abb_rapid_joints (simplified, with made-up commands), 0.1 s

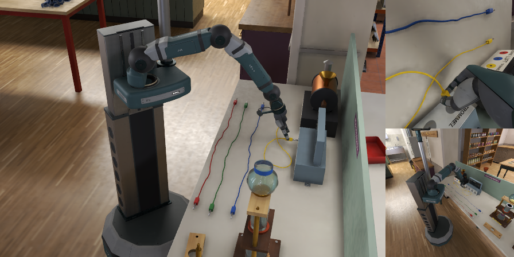R joints -60 67 77 11 -91, 412 544 825, 69 0 -72, -57 60 -55, 5, tips 15 32 124, 16 58 126, 6 45 62. Torso joints 732. Base. Camera 1657 -652 1970, -73 41 -54, 50 87 -2
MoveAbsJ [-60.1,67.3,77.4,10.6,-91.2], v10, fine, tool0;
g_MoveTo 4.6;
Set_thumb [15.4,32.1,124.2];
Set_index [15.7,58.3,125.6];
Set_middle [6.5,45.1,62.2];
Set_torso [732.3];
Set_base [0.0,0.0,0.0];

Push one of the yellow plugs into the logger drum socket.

MoveAbsJ [-60.0,67.7,76.4,11.2,-91.3], v40, fine, tool0;
g_MoveTo 0.0;
Set_thumb [16.6,40.9,121.9];
Set_index [16.8,49.0,122.6];
Set_middle [6.5,45.2,62.2];
